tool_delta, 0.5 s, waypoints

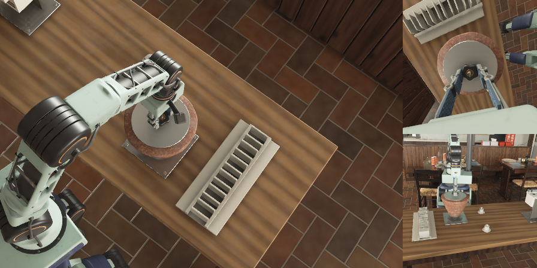R 6 1340 511, 0 100 0, -67 0 -74, 41. Base. Camera 1563, 8 94 33, 100 -8 0

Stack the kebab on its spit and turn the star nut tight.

R499499500500500620491 B500500500
